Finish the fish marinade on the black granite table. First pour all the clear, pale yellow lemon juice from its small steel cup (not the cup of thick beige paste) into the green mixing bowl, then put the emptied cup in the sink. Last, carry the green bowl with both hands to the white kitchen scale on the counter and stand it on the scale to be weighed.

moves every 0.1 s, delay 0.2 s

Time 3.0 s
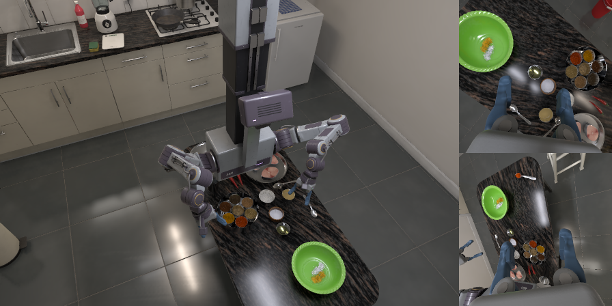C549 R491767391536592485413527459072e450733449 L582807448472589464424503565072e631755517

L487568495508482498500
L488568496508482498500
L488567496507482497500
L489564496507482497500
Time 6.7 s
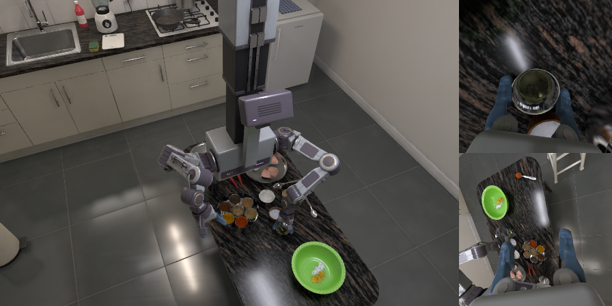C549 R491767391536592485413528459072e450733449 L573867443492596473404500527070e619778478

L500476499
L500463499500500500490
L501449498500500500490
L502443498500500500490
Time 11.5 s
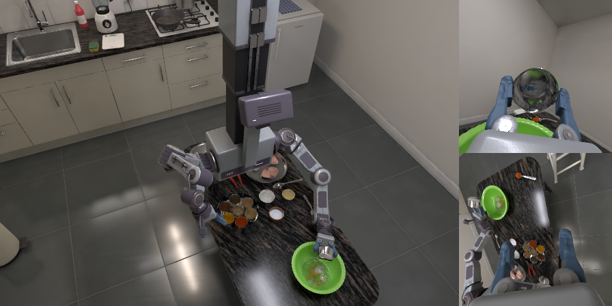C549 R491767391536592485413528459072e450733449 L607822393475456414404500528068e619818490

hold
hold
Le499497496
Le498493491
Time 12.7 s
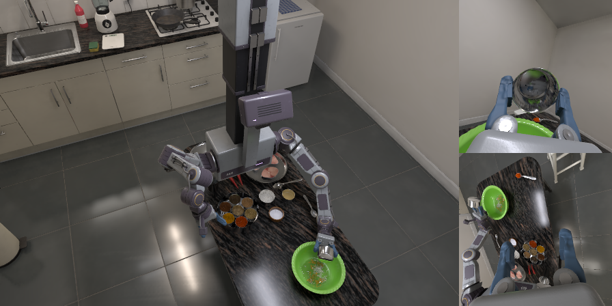C549 R491767391536592485413528459072e450733449 L607822393475456414404500528068e615812482

L500501500513500497500e517462499
L501501501517500495500
L502502501521500494500
L501502502522500494500
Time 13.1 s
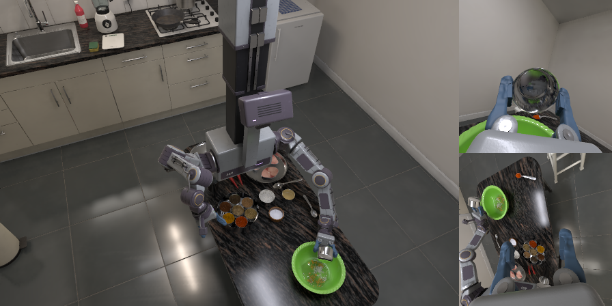C549 R491767391536592485413528459072e450733449 L606822393474464410404500528068e620802481

L501502503523500494500
L504502507523499494500
L511501515523497496500
L520501526522494498500
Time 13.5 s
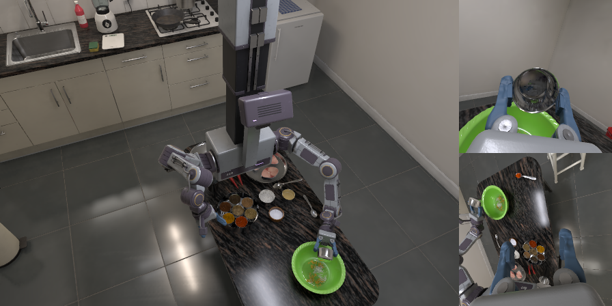C549 R491767391536592485413528459072e450733449 L607822393473485405404500527068e624789483

L528500536521491501500
L534500543520489502500
L537500547519488503500
L538500549519487503500e505461544
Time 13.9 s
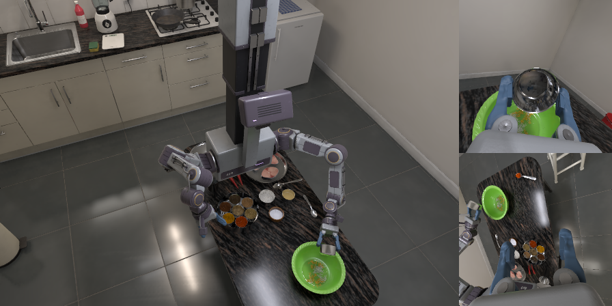C549 R491767391536592485413528459072e450733449 L612823400478510403402497521068e628773491

L538500549519487503500
L539500549520487503500
L539501549520486503500
L540500549520486503500
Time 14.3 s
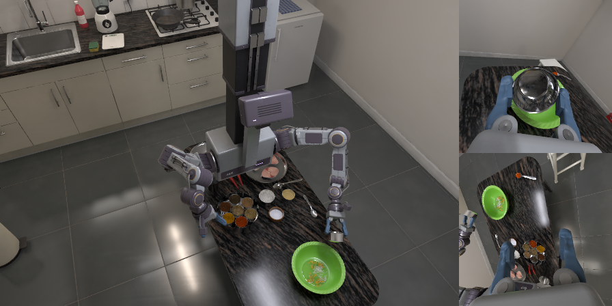C549 R491767391536592485413528459072e450733449 L626823418493533406401490504068e630757509

L540500549519486503500
L540500550519486503500
L540500550520486503500e477470513
L540499550520486503500e473470500
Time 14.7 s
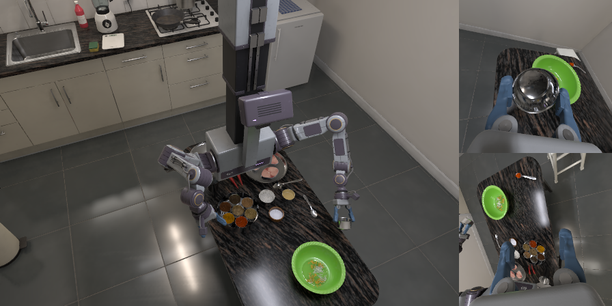C549 R491767391536592485413528459072e450733449 L639823435505553415402488487068e626747520

L540499550520486502500e472472492
L540498550520486502500e476478492
L540498551520486502500e482484494
L540498551519486502500e487489495
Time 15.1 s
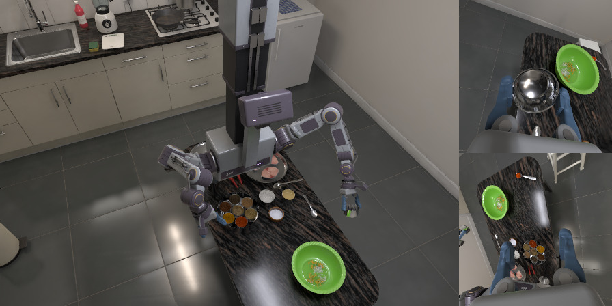C549 R491767391536592485413528459072e450733449 L652823451515570431406489469068e618738520

L539498550519487502500
L536498546518488502500
L529498538515490502500e495498489
L521498527511493501500
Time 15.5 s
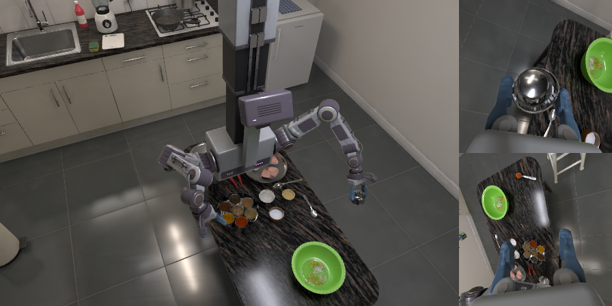C549 R491767391536592485413528459072e450733449 L664823468522584450412495453068e614735520

L513498515
L506499506503498500500
hold
L501500500
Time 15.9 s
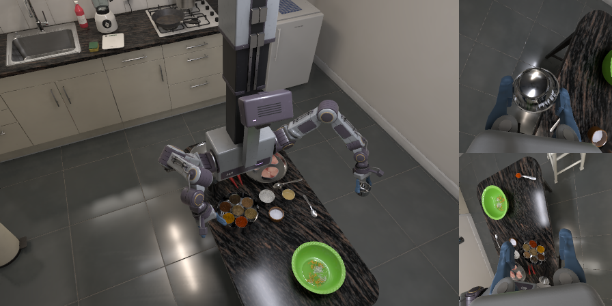C549 R491767391536592485413528459072e450733449 L671822477524589462416499446068e614735517

hold
hold
B498501502
B493502508
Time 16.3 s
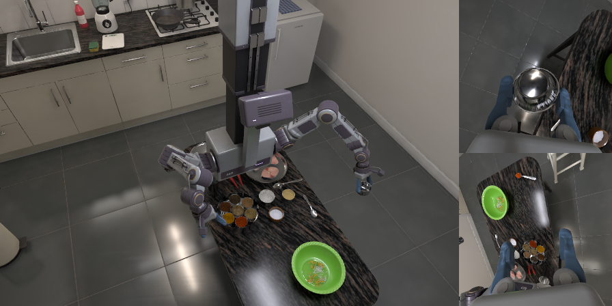C549 R491767391536592485413528459072e450733449 L671822477524590463416500446068e614735517

B486503517
B478504525
B472505532
B466506538
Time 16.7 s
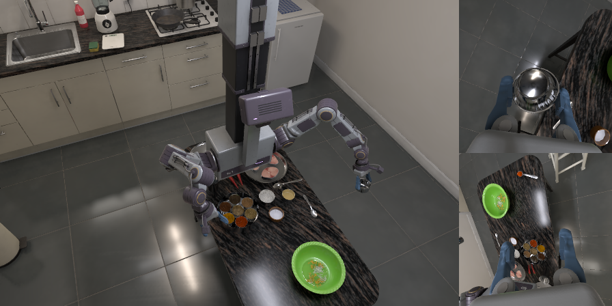C549 R494766393537592486414528457072e451733451 L672822483525590463417500444068e613735522

B460506545
B454507552
B449507558
B445508563
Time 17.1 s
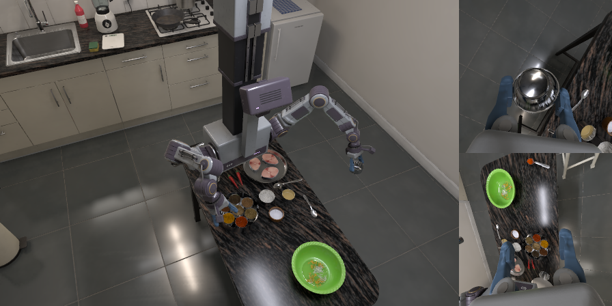C549 R505767408538592491421527446072e456733460 L670822521530589467426500433068e605735556

B441508568
B437508572
B434509576
B432509578
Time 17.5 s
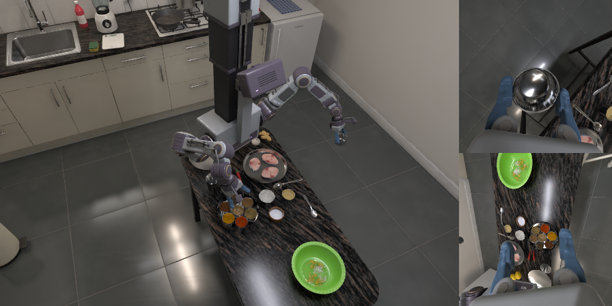C549 R518767428539592497431527433072e460733470 L661822567535589472438500422068e593735586

B430509580
B429509581
B428509582
B428509582
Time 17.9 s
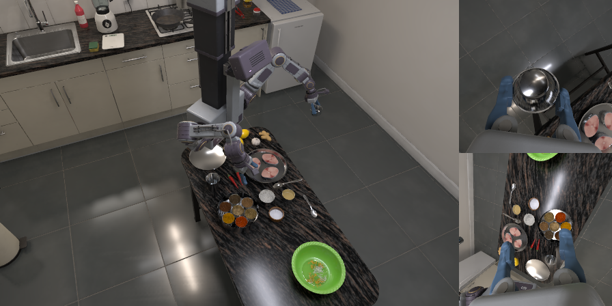C549 R529767463538592508451527417072e462733490 L630822635541589482461500408068e555735641

B429509581
B431508579
B434508576
B437508573
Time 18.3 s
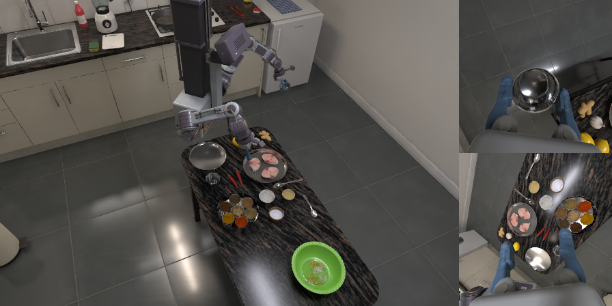C549 R531767493536592516470527409072e461733502 L592822683544589492482500402068e523735668

B440509569
B444508564
B448508559
B453507554
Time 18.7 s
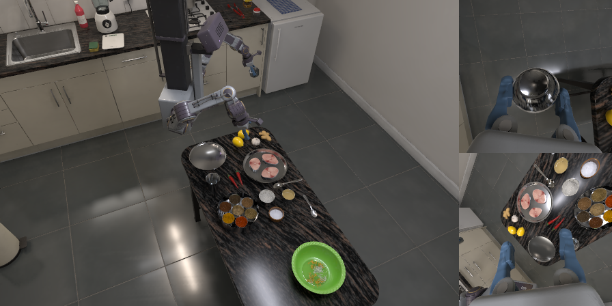C549 R526767526531592524494527404072e455733520 L538822725545589503507500400068e470735696

B459506548
B465506541
B471505533
B477504526
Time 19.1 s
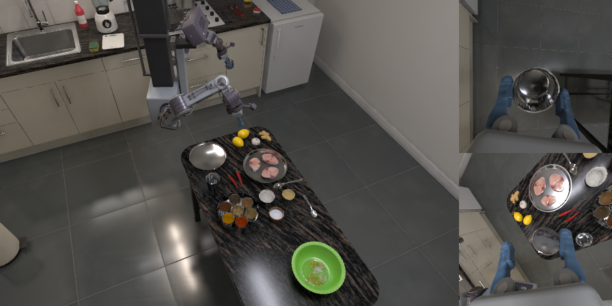C549 R519767544527592528507527404072e450733526 L503822743544589509521500402068e445735703

B483503519
B490502511
B497502505
B500505505
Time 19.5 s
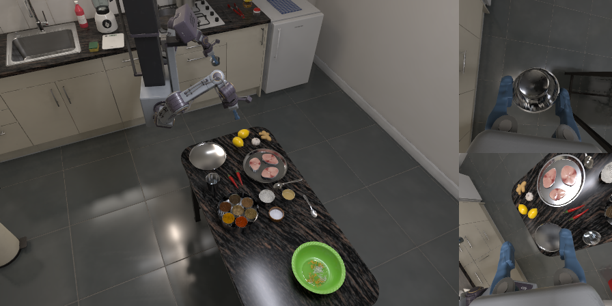C549 R513767555524592531516527405072e446733531 L480822751543590513529500404068e425735707

B500510510
B499517518
B497524526
B496531533
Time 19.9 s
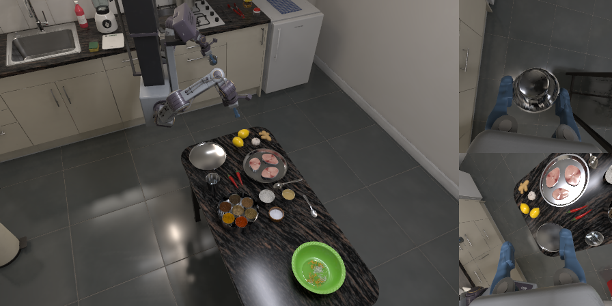C549 R514766559524592531517527405072e447733534 L477822755542590514531500405068e424735709

B496537539
B496542545
B495547551
B493552556
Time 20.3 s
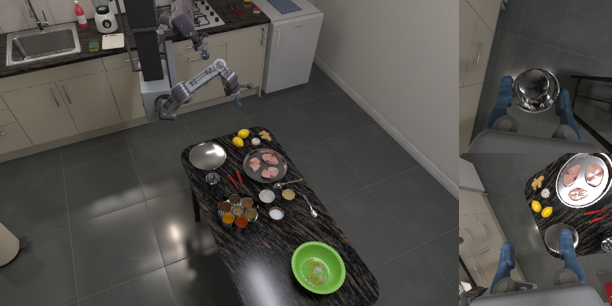C549 R516767586520592534528527408072e453733557 L457822777541589518542500409068e406735728

B493557560
B492560564
B492563568
B491566572
